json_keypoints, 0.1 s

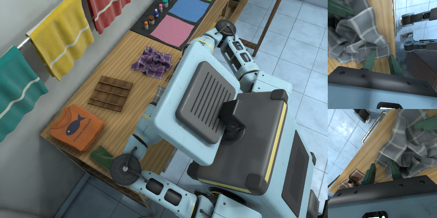R 393 -191 838, 0 0 -100, 62 79 -1, 38. L 372 -61 835, 0 -1 -100, -88 47 0, 38. Base. Camera 217 372 1811, 21 -43 -88, -91 -41 -2
{"right": {"points": [393.7, -190.6, 957.8, 375.3, -213.9, 838.0, 411.1, -168.3, 837.6]}, "left": {"points": [372.2, -60.8, 955.3, 346.9, -47.9, 835.2, 397.9, -75.0, 835.4]}, "base": [0.0, 0.0, 0.000]}

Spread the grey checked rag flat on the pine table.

{"right": {"points": [394.5, -188.7, 958.8, 376.1, -212.2, 839.0, 411.9, -166.5, 838.6]}, "left": {"points": [373.9, -61.3, 955.9, 348.6, -48.4, 835.8, 399.5, -75.5, 836.0]}, "base": [-0.2, 0.0, 0.000]}
